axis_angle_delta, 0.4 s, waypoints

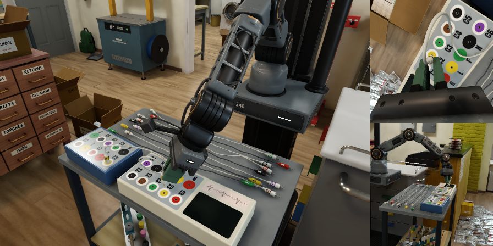R 670 0 956, 30 -34 -89, -74 -67 1, 11. Base. Camera 1004 283 1372, -69 -50 -53, -59 81 1

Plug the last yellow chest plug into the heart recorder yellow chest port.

position: -0.1 0.0 -1.0; rotation: -0.39 -0.92 0.06 0.7; gripper: 0.7
